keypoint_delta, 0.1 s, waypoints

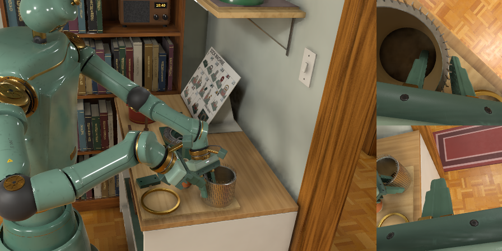R 67 641 867, 73 64 25, 31 1 -95, 0. L 115 821 1061, 26 92 -29, -73 0 -68, 32. Base. Camera 882, 3 48 88, 100 -6 0

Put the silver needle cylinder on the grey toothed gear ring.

R499500500 L499500499525500524479500480 B500500500
